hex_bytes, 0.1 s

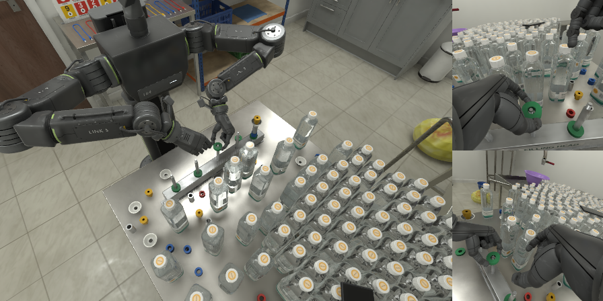R -66 573 424, 16 91 38, 92 0 -38, 28, tips 13 11 105, 13 67 105, 5 37 62, -8 34 56, -18 33 50. L -12 669 488, -34 81 -48, -81 0 58, 18, tips 13 -18 105, 13 -59 105, 6 -37 54, -9 -36 48, -19 -35 44. Base. Camera 823, 2 82 57, 100 -3 0

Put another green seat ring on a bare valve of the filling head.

800800800800800800A5B8008008008008008008008008008008008008008008007A8800875800800800F6D800800800800800800800800800800800800800800800800800800
